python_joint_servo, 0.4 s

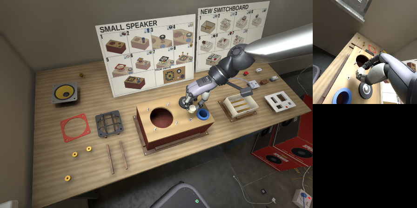R joints 149 38 5 114 9 -34 -77, 419 -140 185, -21 13 -97, 52 85 0, 9, tips 13 25 104, 13 55 105, 5 38 53, -9 36 47. Torso joints 818. Base. Camera 308 150 630, 36 -38 -85, -60 -79 9
arm.servo_j([2.595, 0.659, 0.090, 1.995, 0.153, -0.585, -1.347])
arm.gripper.move(0.009)
arm.move_thumb(0.013, 0.025, 0.104)
arm.move_index(0.013, 0.055, 0.105)
arm.move_middle(0.005, 0.038, 0.053)
arm.move_ring(-0.009, 0.036, 0.047)
torso.move(0.818)
base.move(0.000, 0.000, 0.000)

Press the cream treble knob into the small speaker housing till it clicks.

arm.servo_j([2.529, 0.700, 0.095, 2.011, 0.119, -0.578, -1.432])
arm.gripper.move(0.000)
arm.move_thumb(0.015, 0.042, 0.099)
arm.move_index(0.016, 0.037, 0.099)
arm.move_middle(0.005, 0.037, 0.054)
